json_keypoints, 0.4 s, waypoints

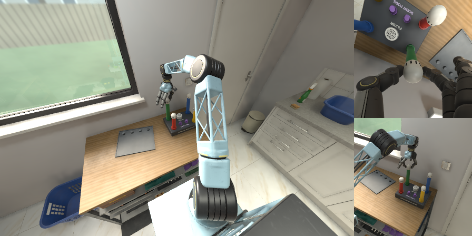R 855 -138 309, -2 6 -100, -43 90 6, 36, tips 0 -31 175, 30 98 175, 0 28 178, -30 94 177. Base. Camera 14 168 938, 65 -31 -69, -43 -90 0
{"arm": {"points": [857.3, -144.5, 429.3, 867.1, -163.0, 307.8, 843.0, -112.1, 311.2], "thumb": [0.0, -31.4, 174.9], "index": [30.3, 98.4, 175.2], "middle": [0.0, 28.3, 177.5], "ring": [-30.3, 94.2, 176.6]}, "base": [0.0, 0.0, 0.000]}

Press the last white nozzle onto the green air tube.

{"arm": {"points": [857.5, -145.2, 419.1, 864.1, -157.1, 298.0, 846.3, -119.3, 300.6], "thumb": [0.0, 2.9, 160.3], "index": [30.3, 98.0, 175.4], "middle": [0.0, -21.9, 150.6], "ring": [-30.3, 94.1, 176.7]}}
